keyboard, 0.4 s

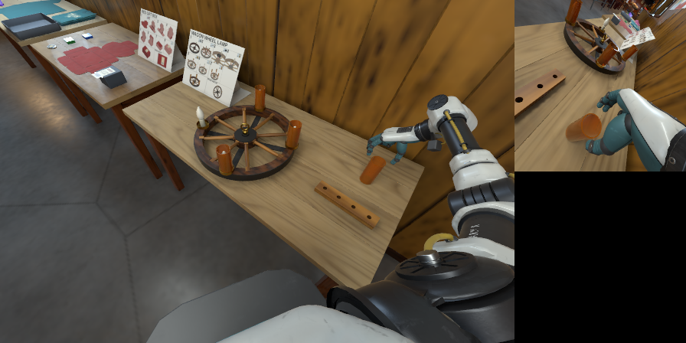R 450 561 515, 0 100 0, -80 0 60, 66, tips 15 6 125, 24 87 126, 6 87 125, -10 40 66, -21 39 60. Base. Camera 1503, 0 78 62, 100 0 0

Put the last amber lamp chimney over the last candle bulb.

> f29 s1
